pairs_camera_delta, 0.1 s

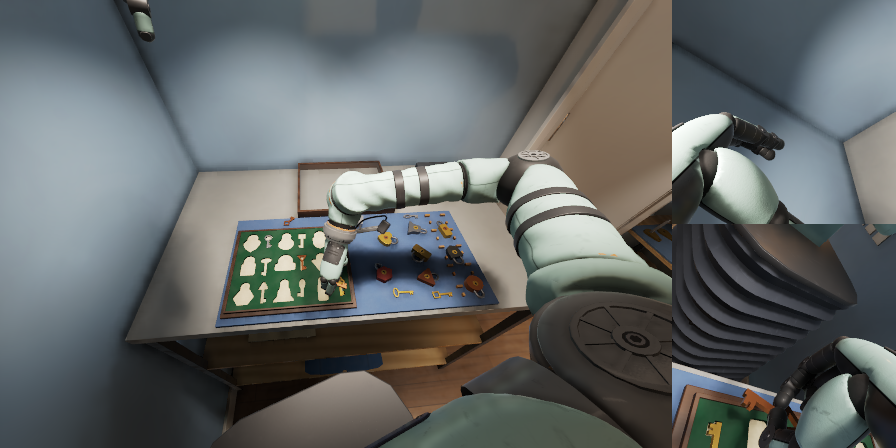R -6 132 530, -2 66 76, -41 68 -60, 0, tips 15 30 90, 16 43 92, 5 37 55. L -195 -214 242, -21 59 78, 46 76 -45, 81, tips 13 10 103, 18 -89 104, 3 -90 105. Base. Head -22 45. Camera 564, 3 -65 -76

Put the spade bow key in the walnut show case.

R: position x=-33 y=-2 z=+1 rotation rx=-0.5 ry=+8.4 rz=+10.5 thumb thumb_x=+1 thumb_y=+4 thumb_z=-1 index index_x=+0 index_y=-3 index_z=-2 middle middle_x=+0 middle_y=+0 middle_z=+0 | L: position x=+0 y=+0 z=+0 rotation rx=+0.0 ry=+0.1 rz=+0.0 | base forward=+0 left=+0 turn_left=+0.0
